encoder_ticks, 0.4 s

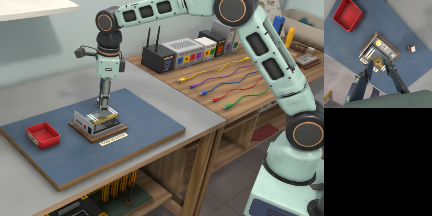R joints -11 38 -10 80 6 62 144, 603 41 110, 1 -1 -100, 58 -81 1, 35. Torso joints 285. Camera 83 977 757, 29 -81 -50, -90 -41 15
1923,2484,1933,2958,2121,2754,3692,35,285

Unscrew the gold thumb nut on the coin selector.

1920,2485,1926,2958,2129,2753,3711,0,285
